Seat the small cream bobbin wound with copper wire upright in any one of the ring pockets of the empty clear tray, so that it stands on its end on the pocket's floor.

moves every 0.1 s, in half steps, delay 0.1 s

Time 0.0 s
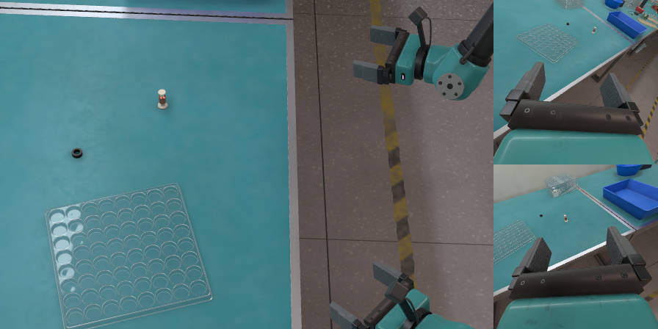C550 R566778558410515541540494591094 L550782421431522569570494571094

hold
R496502500
R487506501499500498495
R472514503
R455522506498502497495
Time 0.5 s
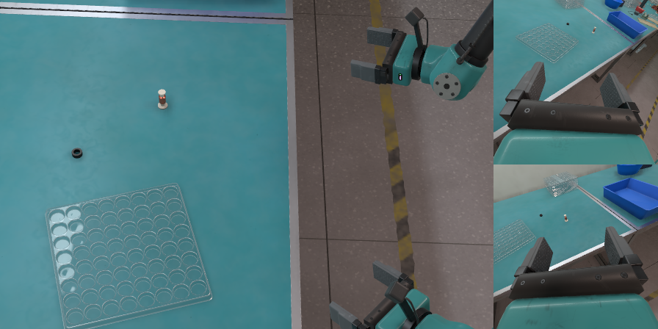C550 R564779558410516541540494591089 L550782421431522569570494571094

R438532509495502496500
R422538509494502494494
R411542511496502493500
R410542509496504493494
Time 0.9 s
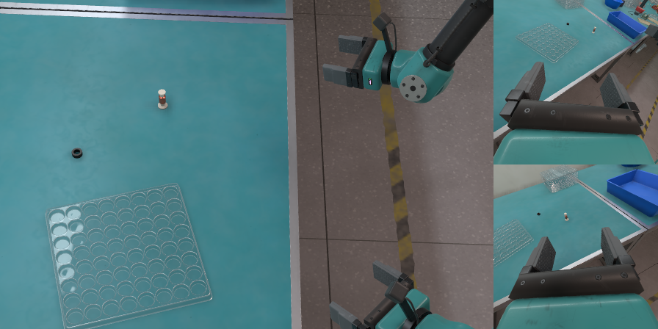C550 R546787560412521541541495591078 L550782421431522569570494571094

R408544510494504494500
R410542509494502494493
R409544512496502493500
R411544511496502493495
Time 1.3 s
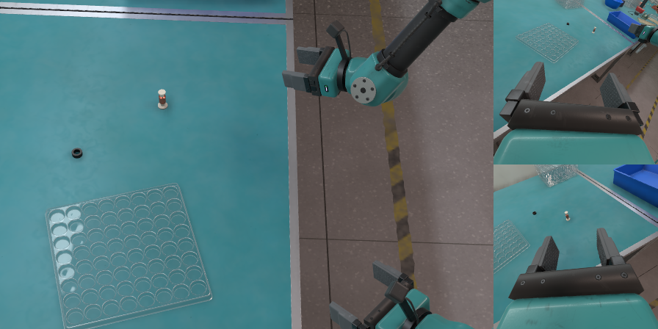C550 R526796563414527543543496590065 L550782421431522569570494571094

R410544509493502492500
R408542510493504492495
R409542512496504493500
R411544511496502493496
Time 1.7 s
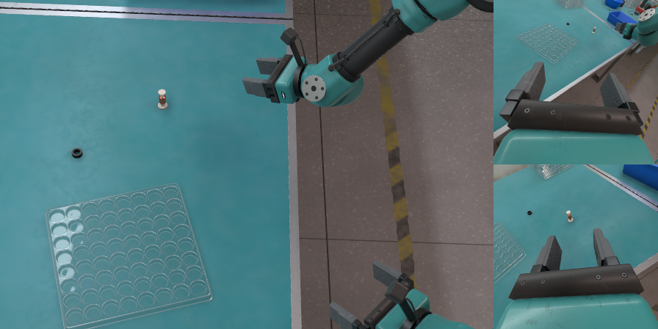C550 R509805565416533543545498589055 L550782421431522569570494571094

R412546513494502494500
R412546513494504494500
R413548515496504493500
R416550515496502493500
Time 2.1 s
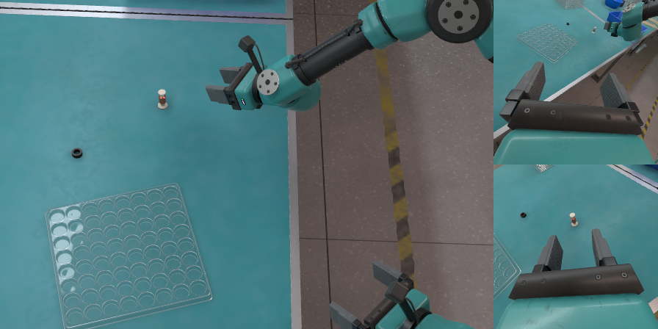C550 R487816568419539544547499588051 L550782421431522569570494571094

R428550515494502494500
R444546515495502496500
R463536515
R477526512499500498500
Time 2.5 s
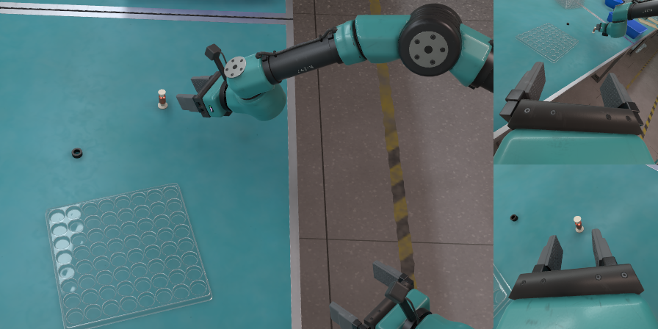C550 R475826571421543544549500587051 L550782421431522569570494571094

R490512506499500498500
hold
hold
R500500500500500500497
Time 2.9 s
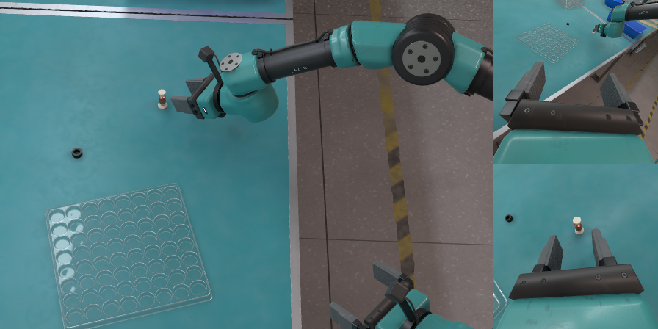C550 R473827572421544544549500587051 L550782421431522569570494571094

R495502503
R491506508
R481514516500496500500
R473518521500494500497
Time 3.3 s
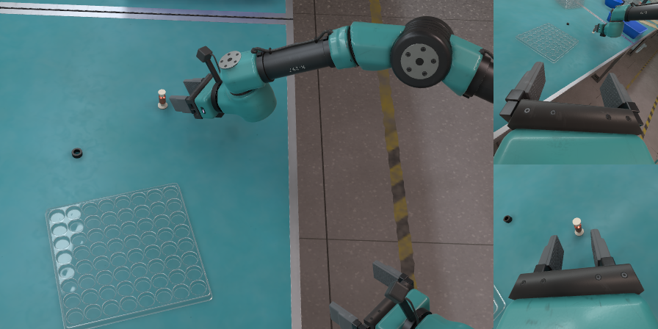C550 R472828573421544543548500588048 L550782421431522569570494571094

R470518520
R471516517500496500500
R473516516500494500500
R476512514
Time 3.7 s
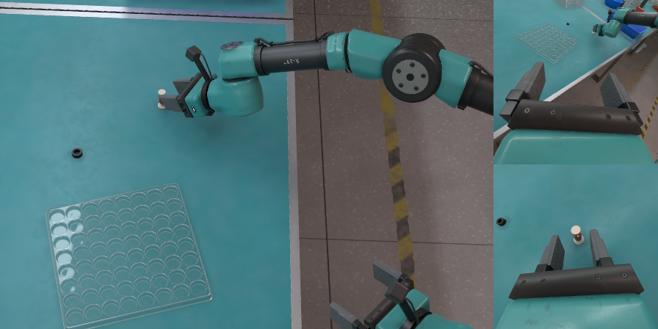C550 R466832577420544541546500589045 L550782421431522569570494571094

R479510512501498502495
R481510511
R483510510
R485506506
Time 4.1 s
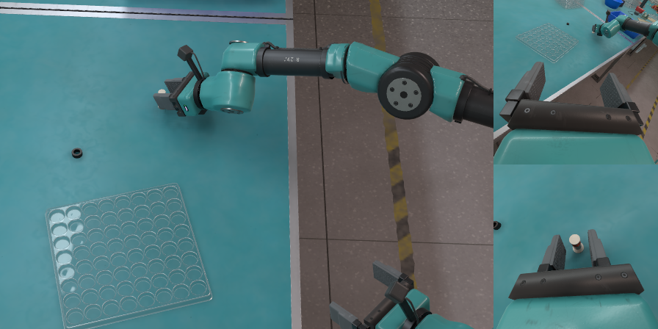C550 R461835580420544540544500590040 L550782421431522569570494571094

R490504506
R495504503
R497502499500500500497
hold
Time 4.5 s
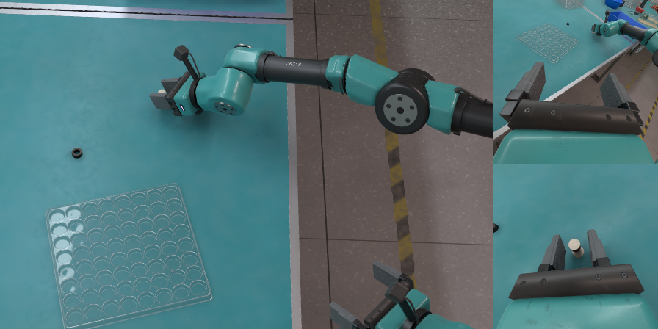C550 R459835580420544540544500590037 L550782421431522569570494571094

R500498500500500500476
hold
hold
hold
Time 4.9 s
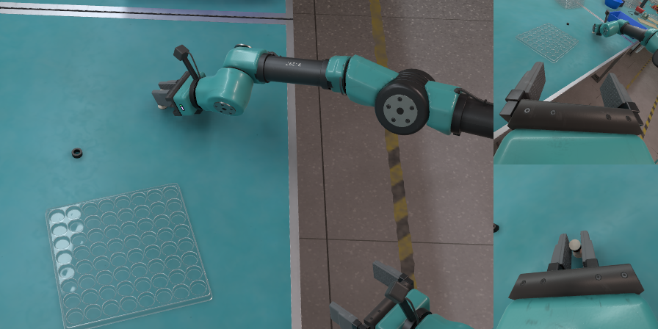C550 R459835580420544540544500590017 L550782421431522569570494571094

hold
hold
R500492500
R499478498
R499458491
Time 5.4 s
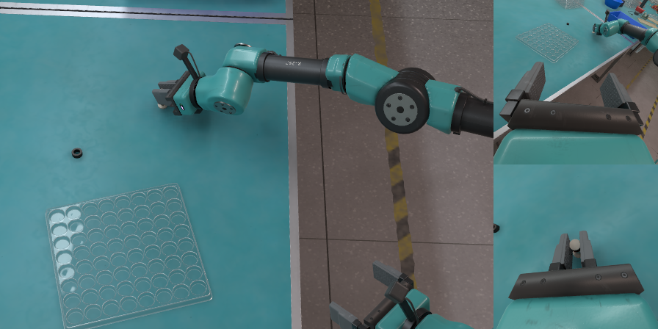C550 R459834580420544540544500590016 L550782421431522569570494571094

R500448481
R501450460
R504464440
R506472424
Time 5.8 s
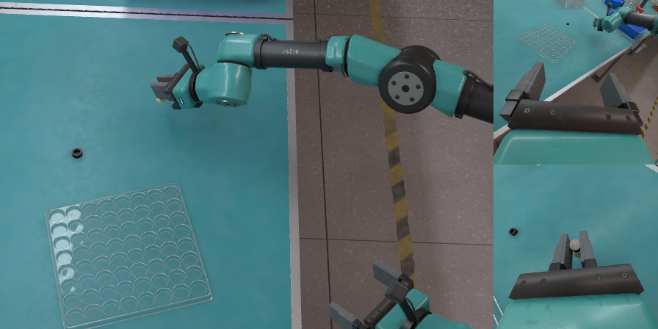C550 R459824574419544540544500590016 L550782421431522569570494571094

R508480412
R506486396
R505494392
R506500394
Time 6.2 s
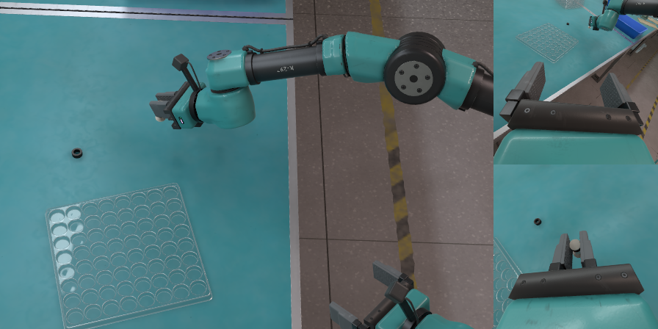C550 R461820554419544540544500590016 L550782421431522569570494571094

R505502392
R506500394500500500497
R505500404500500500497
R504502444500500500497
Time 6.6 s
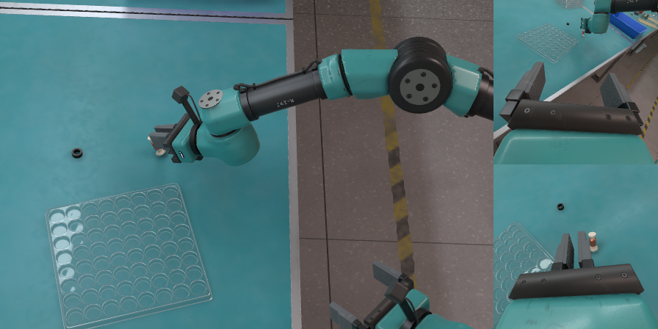C550 R462820529419544540544500590010 L550782421431522569570494571094

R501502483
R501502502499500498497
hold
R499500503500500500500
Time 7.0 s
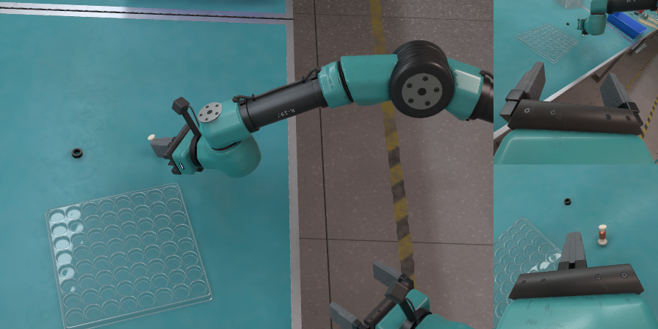C550 R463820527420544540544500590000 L550782421431522569570494571094

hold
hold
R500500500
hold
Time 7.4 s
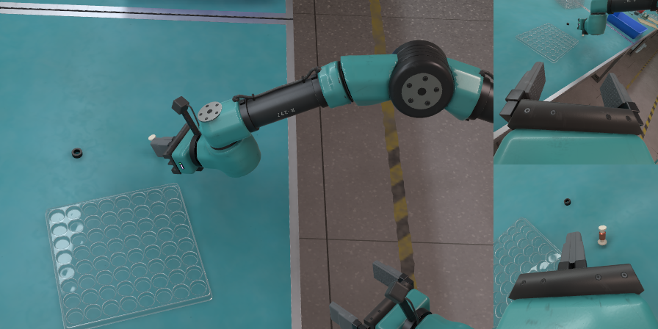C550 R462820527419544540544500590000 L550782421431522569570494571094

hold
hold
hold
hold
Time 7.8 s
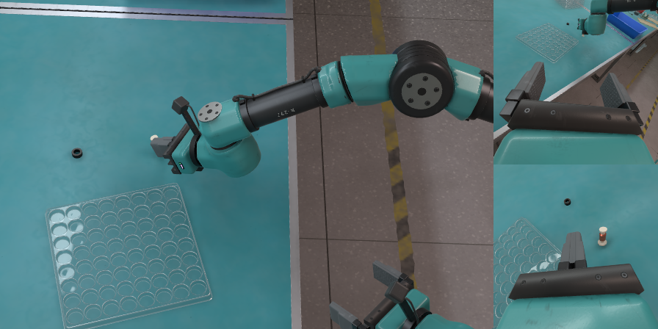C550 R462820527419544540544500590000 L550782421431522569570494571094

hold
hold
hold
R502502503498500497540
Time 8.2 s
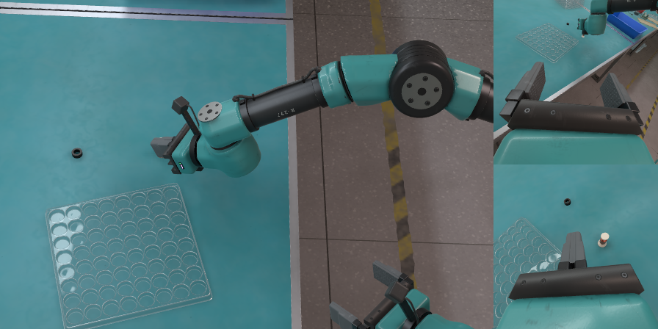C550 R462820527419544540544500590000 L550782421431522569570494571094

R505504509496500493540
R511506519494500485540
R516508523490500480539
R518510531487500475500
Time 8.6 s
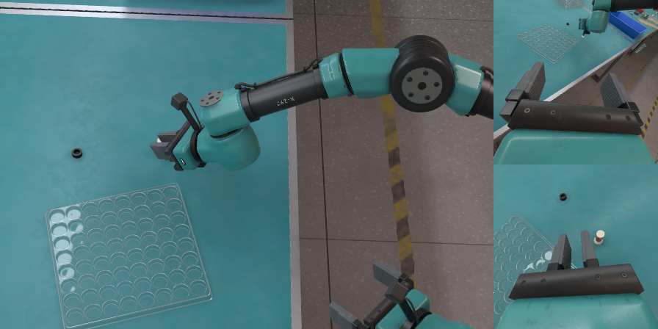C550 R465822531424553538544500590029 L550782421431522569570494571094

R522512533485500472500
R522510533486498473500
R520508530487498475500
R514508524489500481500
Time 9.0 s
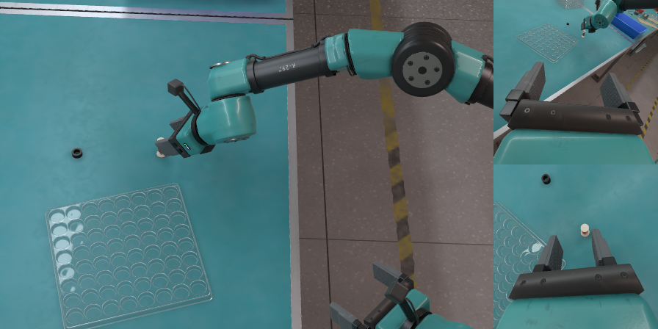C550 R469824537437571532544499590050 L550782421431522569570494571094

R508506514493500488500
R505504504496498493500
hold
R501500502500500500500
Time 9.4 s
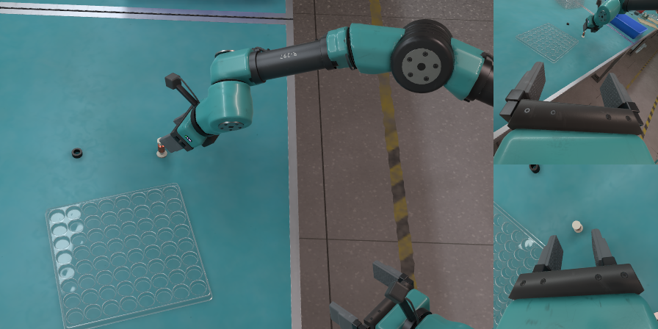C550 R470825539441576528543500590050 L550782421431522569570494571094

hold
R500500500500500500497
R497504502
R490512506500500500497
R481526511
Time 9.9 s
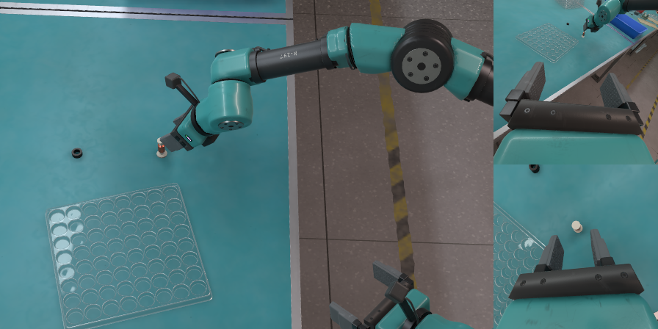C550 R470825540441576528544500590044 L550782421431522569570494571094

R470538516501502502497
R468544517
R472538515500500500497
R475528513
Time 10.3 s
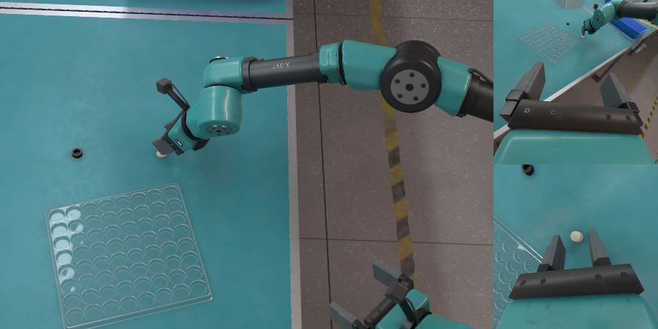C550 R464833543441575529544500590038 L550782421431522569570494571094

R482522509
R491512505
hold
R498498501501500502500
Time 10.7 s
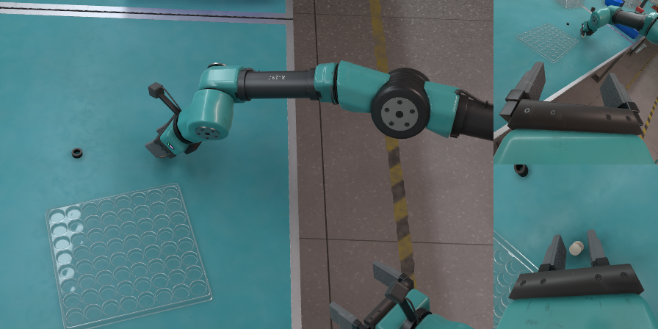C550 R461837544441576529544500590038 L550782421431522569570494571094

R500500500501500502475
R500500500
hold
hold
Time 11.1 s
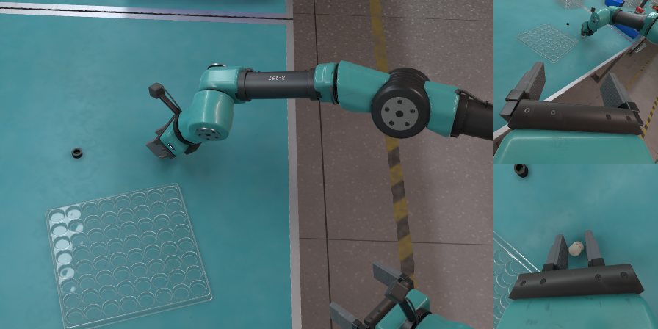C550 R461837544441575529544500590026 L550782421431522569570494571094

hold
hold
R500500500500500500496
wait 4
R500492500
R499480498
R500464493500498500500
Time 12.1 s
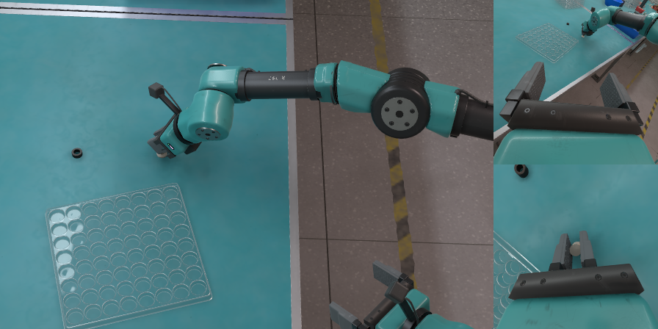C550 R461836544441575529544500590016 L550782421431522569570494571094

R500454481501496497500
R502452452499490498500
R503462424500484500500
R504476409500482500500
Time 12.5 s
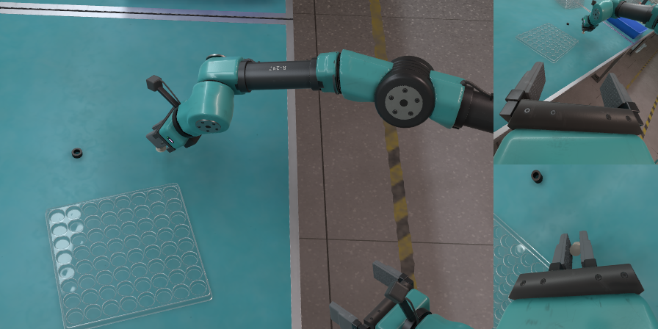C550 R461827537440575526539500592016 L550782421431522569570494571094

R504490402499480498500
R503500400499480498500
R504504405500482500500
R505510418500486500500
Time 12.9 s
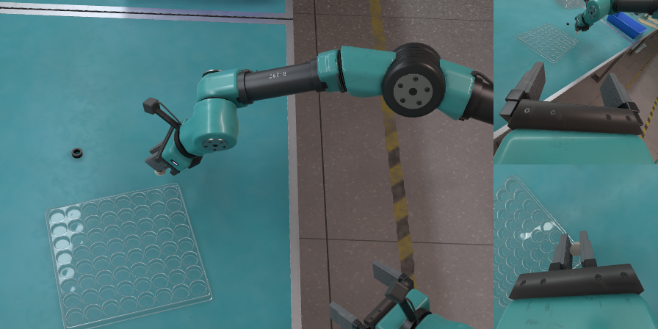C550 R462825516437576517526500597016 L550782421431522569570494571094

R504512440500490500500
R502516461
R502516480
R500510493
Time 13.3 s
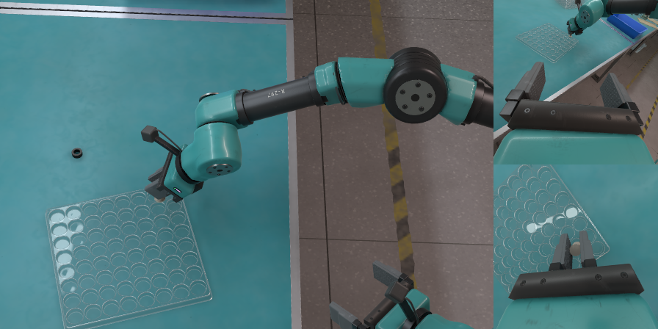C550 R463827505436576513520499598016 L550782421431522569570494571094

hold
hold
hold
R497506502
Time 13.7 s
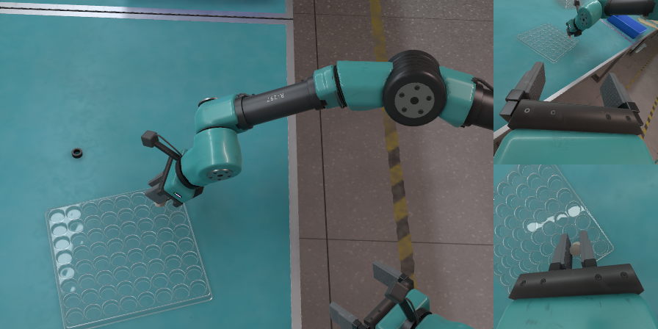C550 R463828504436576513520499598016 L550782421431522569570494571094

R495512503
R495522503
R495526503
R497526502
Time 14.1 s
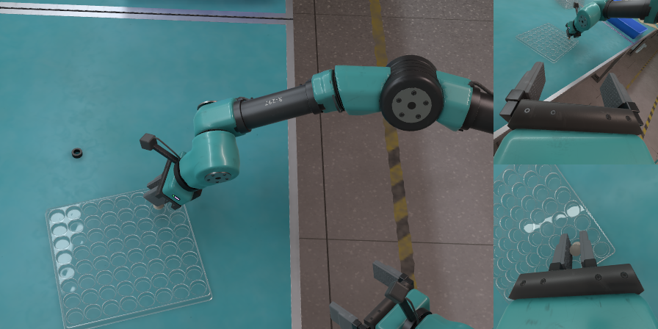C550 R462832505436576513520499598016 L550782421431522569570494571094

R500520500
R500514500
R500512500
hold
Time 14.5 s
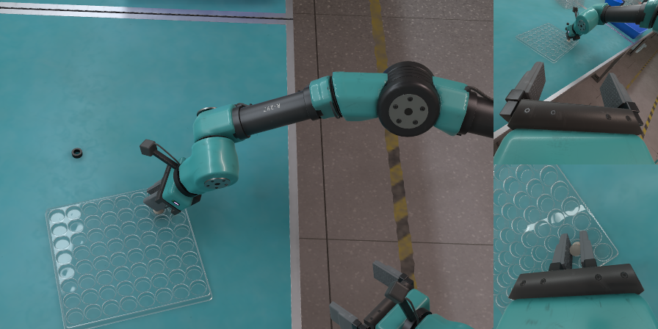C550 R461836505436576513520499598016 L550782421431522569570494571094

hold
R500502500499500498520
hold
hold
hold
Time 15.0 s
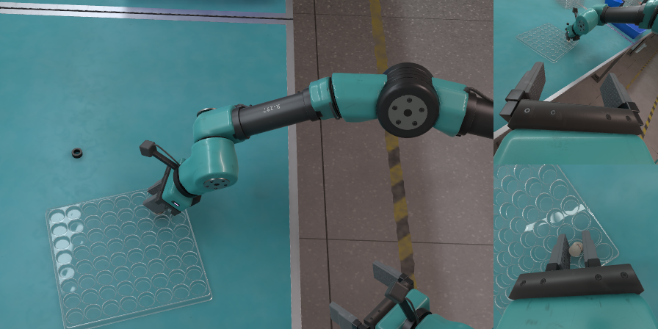C550 R461836505436576513520500598028 L550782421431522569570494571094

R502498499500500500509
R502492499
R504480500500500500512
R511462498
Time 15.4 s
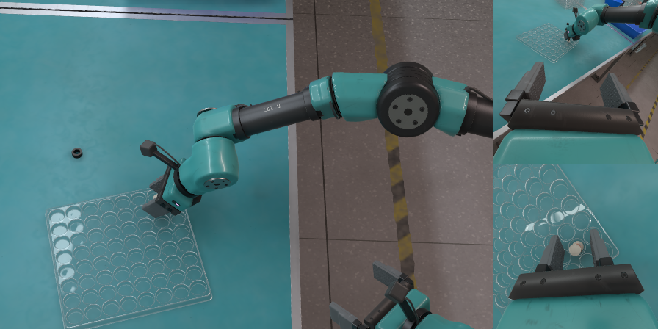C550 R462836505436576513520500598045 L550782421431522569570494571094

R517444497500500500516
R525430495
R534422494500500500516
R535428493
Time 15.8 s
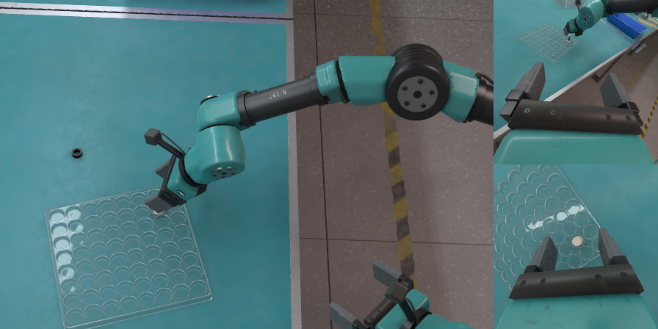C550 R465825504436576513520500598070 L550782421431522569570494571094

R531444493500500500515
R523460496
R512476497
R506490499
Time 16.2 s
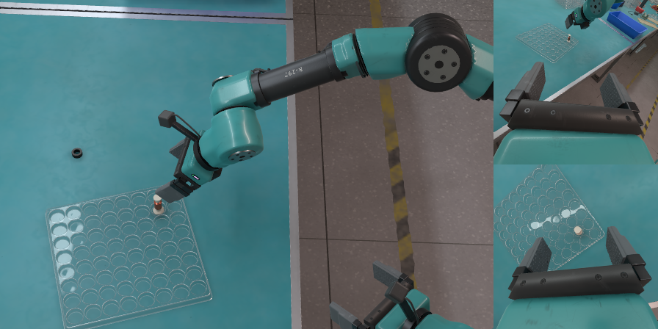C550 R472812503436575513520500598094 L550782421431522569570494571094

hold
R500500500
hold
hold
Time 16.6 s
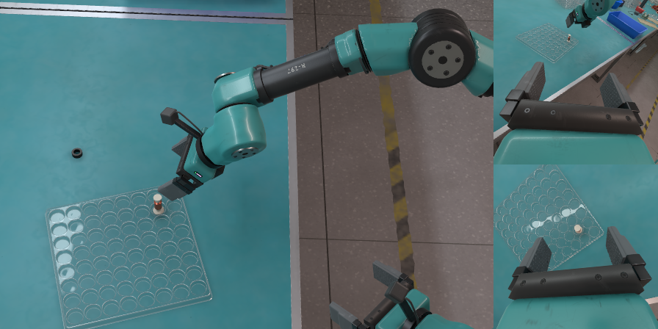C550 R473811502436576513520500598094 L550782421431522569570494571094

hold
hold
hold
hold
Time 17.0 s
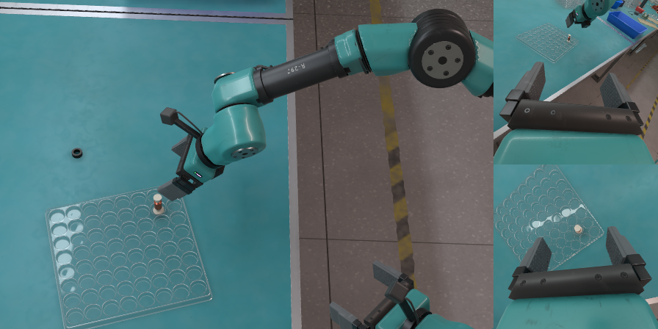C550 R473811502436576513520500598094 L550782421431522569570494571094

hold
hold
hold
hold
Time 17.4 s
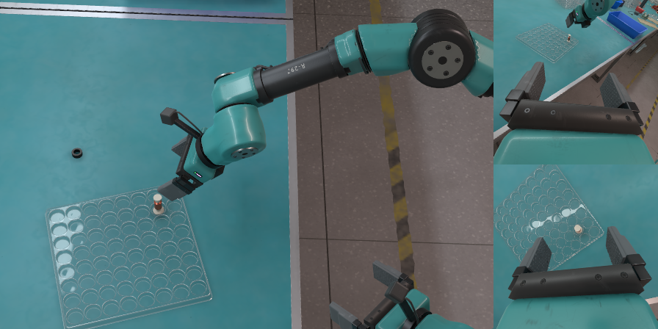C550 R473811502436576513520500598094 L550782421431522569570494571094

done
